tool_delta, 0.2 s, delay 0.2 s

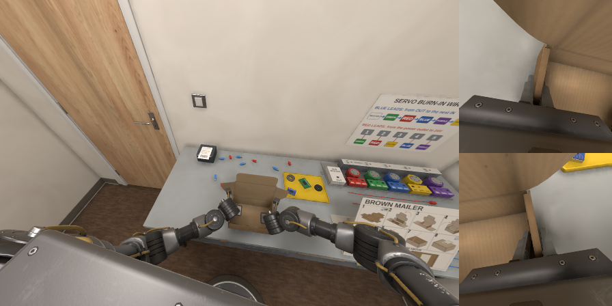R 227 818 333, 22 85 48, 97 -17 -15, 21. L 12 813 369, 6 91 42, 99 0 -15, 9. Base. Camera 1642, 0 71 70, 100 0 0

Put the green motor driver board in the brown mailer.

R530506459517490508523 L501499502501500501531 B500500500
